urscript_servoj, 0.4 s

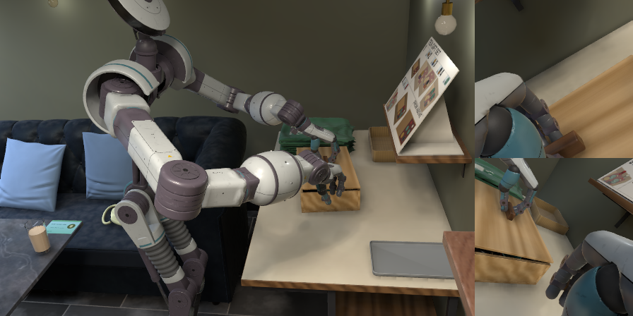R joints 81 54 -91 105 91 -28 -21, 656 -104 175, 11 20 -97, 45 86 23, 25, tips 22 35 154, 30 81 154, 6 81 154. L joints 37 50 -43 118 20 -76 59, 630 250 128, 8 1 -100, -99 -15 -8, 13, tips 21 -41 153, 30 -74 154, 6 -75 154. Torso joints 556. Base. Camera 677 -1515 1025, -21 87 -44, 98 18 -9
servoj([1.4195, 0.9421, -1.5903, 1.8255, 1.5934, -0.4929, -0.3637]) # right
rq_move(200) # right
set_thumb([0.022, 0.035, 0.154]) # right
set_index([0.030, 0.081, 0.154]) # right
set_middle([0.006, 0.081, 0.154]) # right
servoj([0.6439, 0.8790, -0.7462, 2.0666, 0.3525, -1.3322, 1.0331]) # left
rq_move(227) # left
set_thumb([0.021, -0.041, 0.153]) # left
set_index([0.030, -0.074, 0.154]) # left
set_middle([0.006, -0.075, 0.154]) # left
set_torso([0.556])
set_base([0.000, 0.000, 0.0000])

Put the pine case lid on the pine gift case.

servoj([1.4186, 0.9423, -1.5904, 1.8254, 1.5940, -0.4926, -0.3646]) # right
rq_move(201) # right
set_index([0.030, 0.081, 0.155]) # right
set_middle([0.006, 0.082, 0.154]) # right
servoj([0.6337, 0.8759, -0.7532, 2.0662, 0.3160, -1.3252, 1.0385]) # left
rq_move(255) # left
set_thumb([0.023, -0.058, 0.148]) # left
set_index([0.030, -0.065, 0.151]) # left
set_middle([0.006, -0.070, 0.152]) # left
set_base([0.000, 0.000, 0.0001])
